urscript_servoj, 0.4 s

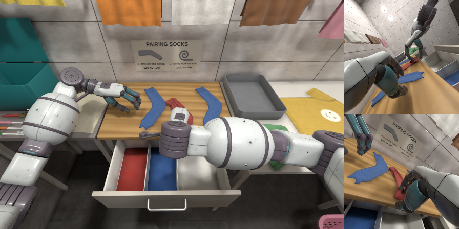R joints 80 34 -82 129 6 -106 93, 607 -26 877, 26 -5 -96, 93 -23 27, 38, tips 21 29 153, 30 87 155, 6 87 155. L joints 56 33 -16 86 103 -87 -69, 707 187 901, 0 -50 -86, 0 86 -50, 36, tips 21 -30 154, 30 -86 155, 6 -86 155. Torso joints 453. Base. Head 0 48. Camera 208 0 1408, 67 0 -74, 0 -100 0
servoj([1.4020, 0.5885, -1.4327, 2.2482, 0.1029, -1.8534, 1.6213]) # right
rq_move(175) # right
set_thumb([0.021, 0.029, 0.153]) # right
set_index([0.030, 0.087, 0.155]) # right
set_middle([0.006, 0.087, 0.155]) # right
servoj([0.9853, 0.5725, -0.2724, 1.5081, 1.7945, -1.5166, -1.1978]) # left
rq_move(177) # left
set_thumb([0.021, -0.030, 0.154]) # left
set_index([0.030, -0.086, 0.155]) # left
set_middle([0.006, -0.086, 0.155]) # left
set_torso([0.453])
set_base([0.000, 0.000, 0.0000])
set_head([-0.0003, 0.8366])

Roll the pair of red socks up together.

servoj([1.4002, 0.5942, -1.3388, 2.1986, 0.2890, -1.8110, 1.5752]) # right
rq_move(174) # right
set_thumb([0.021, 0.029, 0.154]) # right
set_index([0.030, 0.088, 0.155]) # right
set_middle([0.006, 0.088, 0.155]) # right
set_thumb([0.021, -0.030, 0.153]) # left
set_base([0.000, 0.000, -0.0002])
set_head([-0.0003, 0.8347])
